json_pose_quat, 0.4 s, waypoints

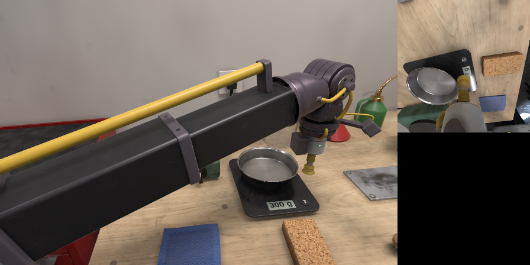R 806 296 105, 0 0 -100, 0 -100 0, 40. Camera 562 -93 431, 5 88 -48, 100 -8 -5
{"arm": {"position": [0.806, 0.296, 0.105], "rotation": [0.001, -1.000, 0.000, 0.001], "gripper": 0.040}}

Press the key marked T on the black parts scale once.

{"arm": {"position": [0.815, 0.287, 0.075], "rotation": [0.000, -1.000, 0.000, 0.000]}}
